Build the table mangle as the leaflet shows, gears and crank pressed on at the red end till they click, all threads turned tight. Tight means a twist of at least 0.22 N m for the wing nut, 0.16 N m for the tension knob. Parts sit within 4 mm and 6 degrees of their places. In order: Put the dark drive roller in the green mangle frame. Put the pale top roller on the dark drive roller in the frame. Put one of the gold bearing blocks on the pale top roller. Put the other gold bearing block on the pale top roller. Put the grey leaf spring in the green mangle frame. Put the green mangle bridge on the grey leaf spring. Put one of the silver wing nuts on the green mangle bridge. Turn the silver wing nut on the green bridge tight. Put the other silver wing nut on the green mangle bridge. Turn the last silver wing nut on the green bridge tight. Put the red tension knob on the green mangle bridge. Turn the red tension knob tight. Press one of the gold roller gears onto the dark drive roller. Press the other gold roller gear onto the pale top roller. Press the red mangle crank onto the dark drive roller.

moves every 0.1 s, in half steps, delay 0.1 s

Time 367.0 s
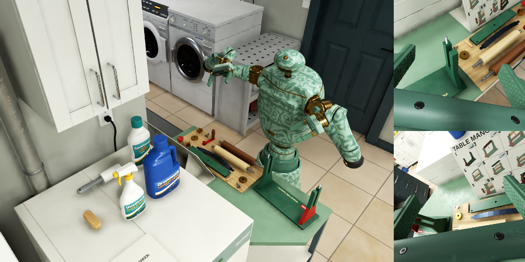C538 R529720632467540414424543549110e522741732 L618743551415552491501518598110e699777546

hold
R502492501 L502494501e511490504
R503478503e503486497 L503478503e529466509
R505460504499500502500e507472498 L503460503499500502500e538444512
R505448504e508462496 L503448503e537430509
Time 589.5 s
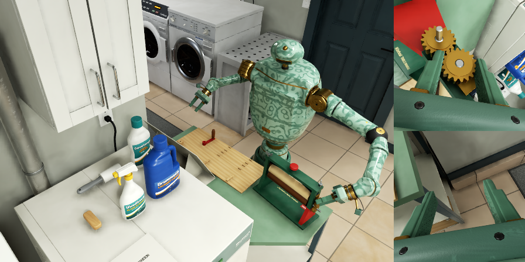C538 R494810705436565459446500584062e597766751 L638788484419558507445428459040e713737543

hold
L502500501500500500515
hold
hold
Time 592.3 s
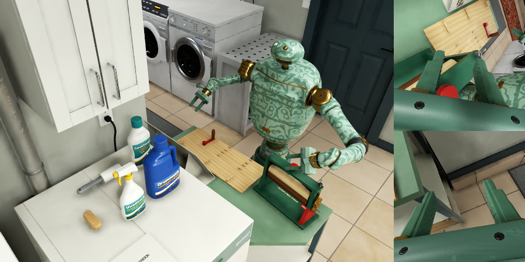C538 R494810706436565459446500584062e597766751 L598749514438559552518446582039e684743529

L440496578472550516500
L447498576472548516500
L459500577472548516500
L472504577472548516500
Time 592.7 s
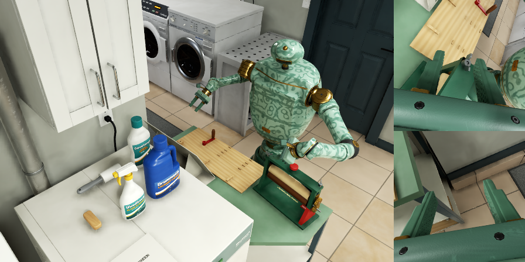C538 R493810705436565459446500584062e597766751 L587749530451564559552467579039e673744527

L486508577469546518500
L495512576469546518500e483508501
L502514576471546518500
L502514574471548518500
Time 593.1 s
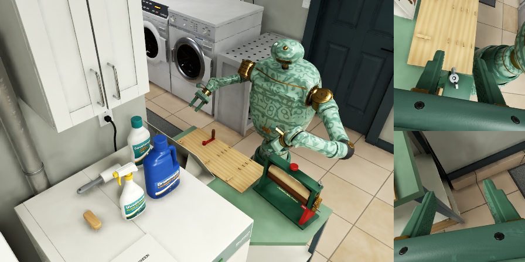C538 R494810706436565459446500584062e597766751 L585752546463572558579491561039e669745526

L502512574471548518500
L502512574471548518500
L502512574471546518500
L503516570471548518500
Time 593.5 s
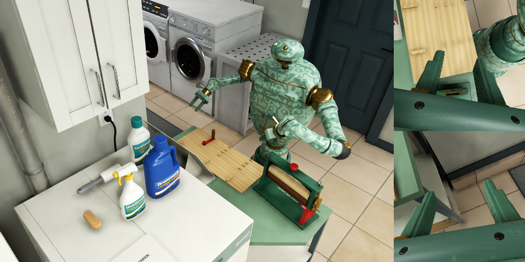C538 R493810706436565459446500584062e597766751 L585754559471579554593510535039e666744526

L503522564474548517500
L502534553474550515500
L503548539474550511500
L504560526474550509500
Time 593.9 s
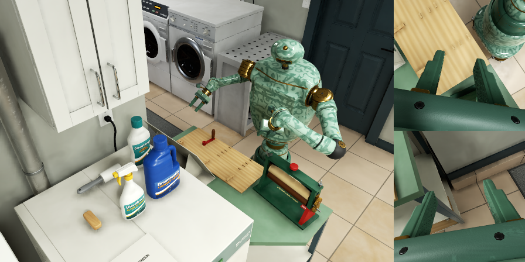C538 R493810706436565459446500584062e597766751 L586762572481587545596526492039e659743526

L505572516475552507500
L506580508476552503500
L505582506476554503500
L503578503478552504500e475510505
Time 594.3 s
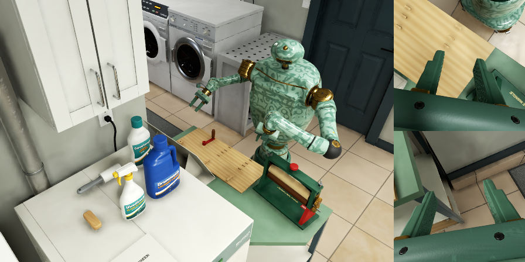C538 R494810706436565459446500584062e597766751 L586776575491593535587524457039e655744526

L503570503482546503500
L503556503485536502500
L501538503489526501500
L501522503494516500500
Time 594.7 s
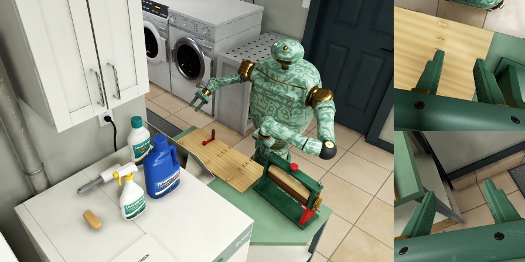C538 R493810705436565459446500584062e597766751 L587790576500597524568518428039e650745528

L502510501
hold
hold
hold
hold
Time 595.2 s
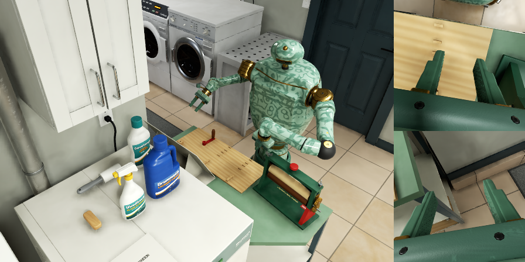C538 R493810706436565459446500584062e597766751 L587792576500597523566517426039e650745528

hold
L499500502
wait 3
B500498500
B500491500
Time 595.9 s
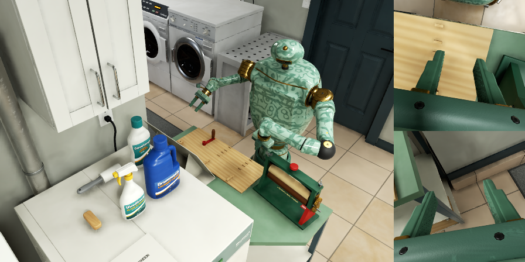C538 R493810706436565459446500584062e597766751 L587792576500597523566517427039e649746528

B500480500
L497498503 B500470500
B500461500
B500455500
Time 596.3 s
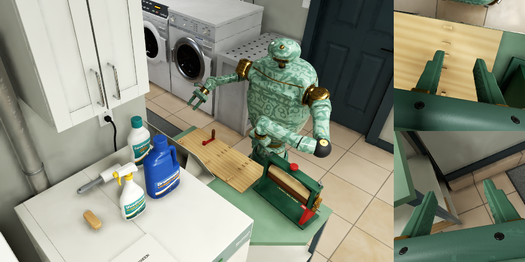C538 R487810712436565459446500584062e589766759 L580792582500597523566517426039e641746536

B500452500
B500454500
B500458500
B500466499
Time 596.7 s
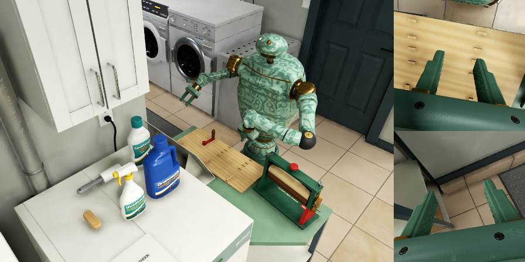C538 R473810726436565458446500584062e576766772 L566792596500597523566517426039e628746549

B500476499
B500488500
hold
L503500497499500502500
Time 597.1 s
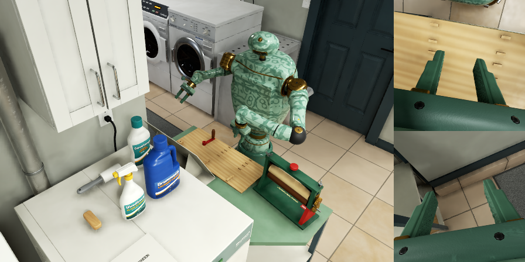C538 R467810732436565458446500584062e571766777 L560792602500597523566517426039e623745554

hold
hold
hold
hold
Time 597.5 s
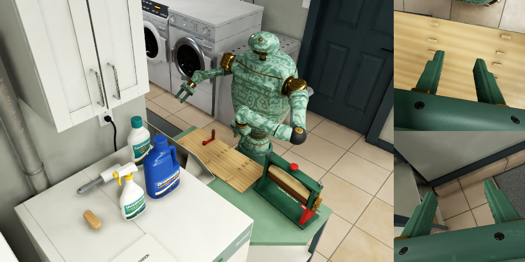C538 R467810732436565459446500584062e571766777 L560792602500597522565517426039e623746554

L489496507503496499500
L474492515504488499500
L454488521508478496500
L436488524508470494500
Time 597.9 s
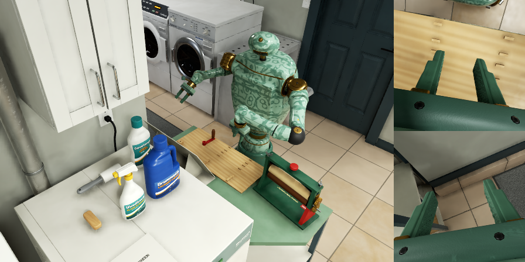C538 R467810732436565459446500584062e571766777 L557791604499597525570518431039e618746555

L417492531511464491500
L404498539514458488500
L400510544518458483500e415532551
L405524548521460479500
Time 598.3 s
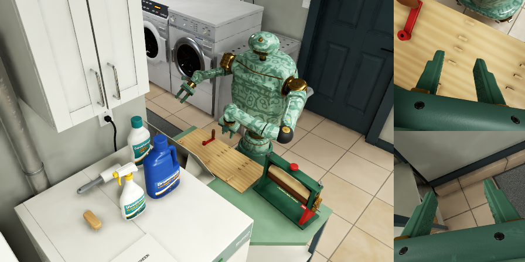C538 R467810732436565459446500584062e571766777 L539790611500594533587517453039e602750563

L411536552525462479500
L416542556530464478500
L428548551529468480500
L439550542526474483500
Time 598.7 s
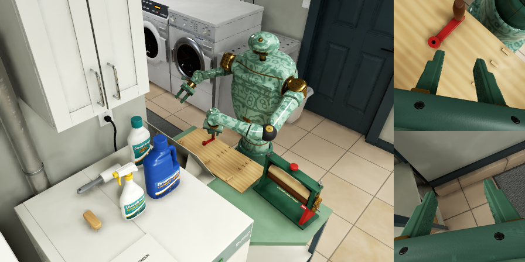C538 R467810732436565459446500584062e571766777 L523796620504587549597509477039e590756573

L457550531521480488500
L471544520515486492500
L484532510508492496500
L492522504503496499500
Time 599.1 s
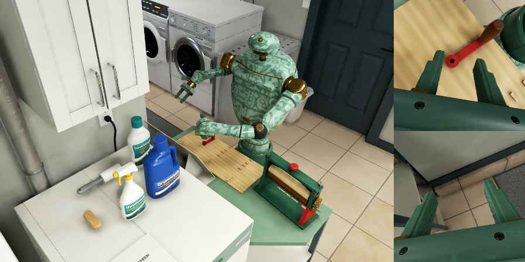C538 R467810732436565459446500584062e571766777 L513807627505577564600500493039e582761586

hold
L500504500
hold
hold
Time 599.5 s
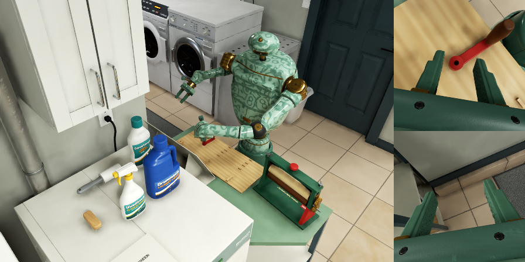C538 R467810732436565459446500584062e571766777 L512809627504577564600499494039e582762586

L502508501
L503518505
L503530509
L503536511
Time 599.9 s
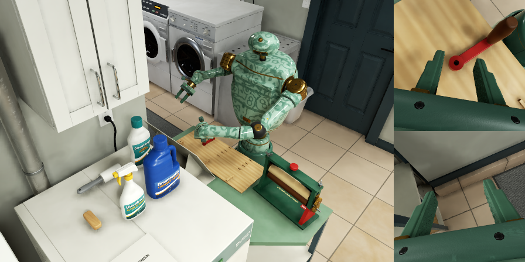C538 R467810732436565459446500584062e571766777 L512813628504577564600500494039e582763587

L503538509
L501536509
L502526507
L501516504
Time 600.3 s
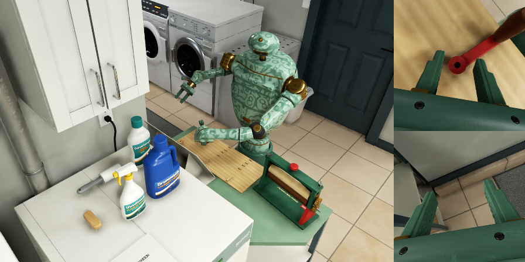C538 R467810732436565459446500584062e571766777 L513819630505577564600499494039e582766590

L501508503
hold
L500500500
Le503506505
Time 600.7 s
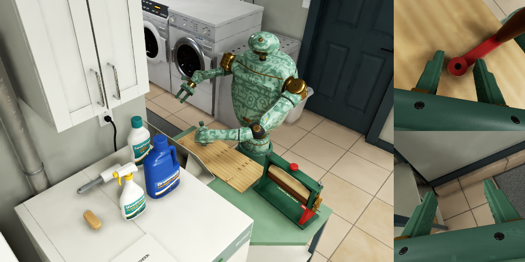C538 R467810732436565459446500584062e571766777 L513821630504577564600499494039e582766591

hold
hold
L500498500500500500460
hold
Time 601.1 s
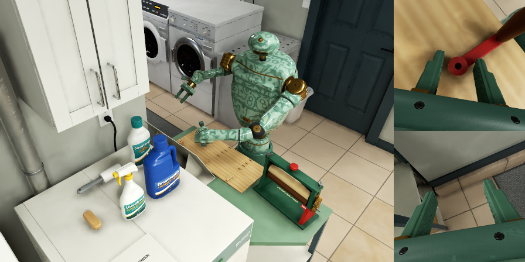C538 R467810732436565459446500584062e571766777 L513821630504577564600500494039e582767591

hold
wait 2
L500492500
L502482501
L506470502501502504500
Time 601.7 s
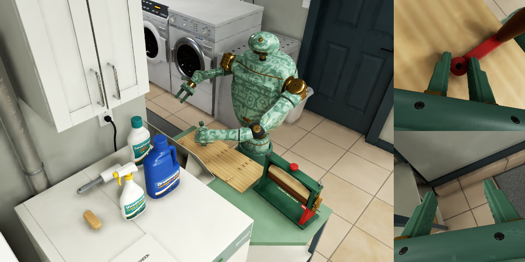C538 R467810732436565459446500584062e571766777 L513820630504577564600500494023e582767591

L511460505501506509500
L522454511503514516500
L533454516503520524500
L545458522504526535500
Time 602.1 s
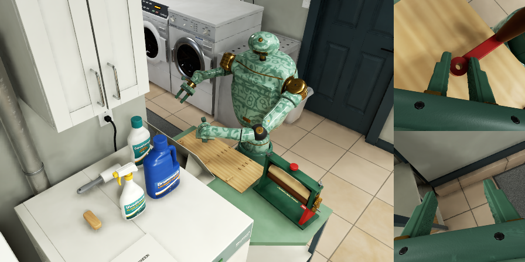C538 R467810732436565459446500584062e571766777 L516812632501577564599509487023e588768584

L552462527506532542500
L558464529507536546500
L560466529508538549500e563528478
L561466532508538549500
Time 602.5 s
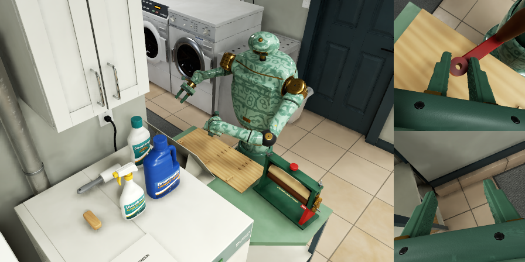C538 R467810732436565459446500584062e571766777 L525805636494575566589534469023e597771579

L561466532507536546500
L559464531507536546500
L560464529506536548500
L562464530506536548500
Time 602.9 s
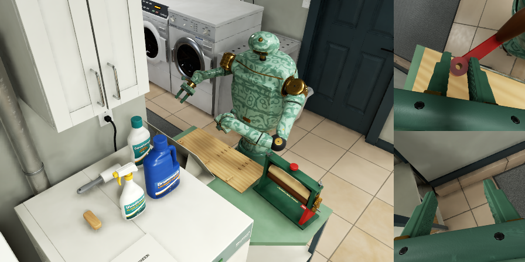C538 R467810732436565459446500584062e571766777 L539797644486568572556565449023e613776574

L561466532507536546500
L554468527506534542500e541510496
L547472523504528535500
L535478517502520526500
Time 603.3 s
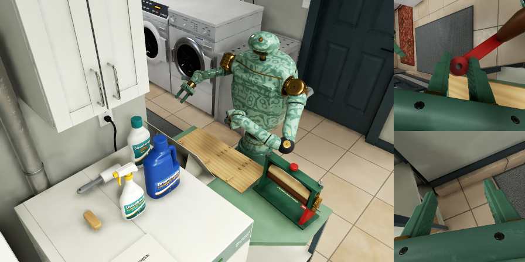C538 R467810732436565459446500584062e571766777 L550791649483561577523579443023e620778572

L522486511503514518500
L511494505
hold
hold
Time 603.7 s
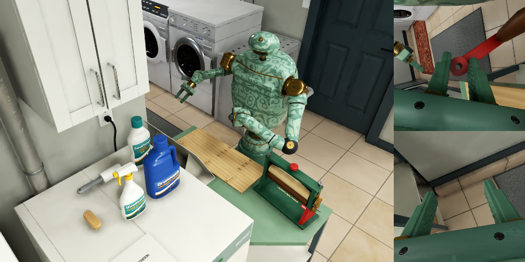C538 R467810732436565459446500584062e571766777 L555788652483557580505582442023e624778572

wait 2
B500504500
B500509500
B500515500
B500519500
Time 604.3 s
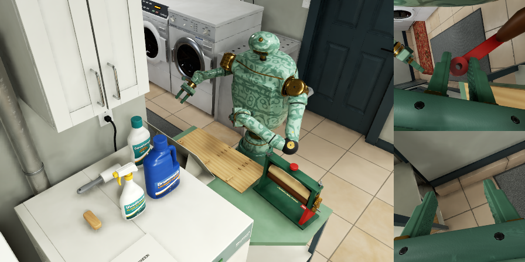C538 R468810731436565459446500584062e572766775 L556788651483558580505582442023e625778571

B500524500
B500529500
B500534500
B500538500
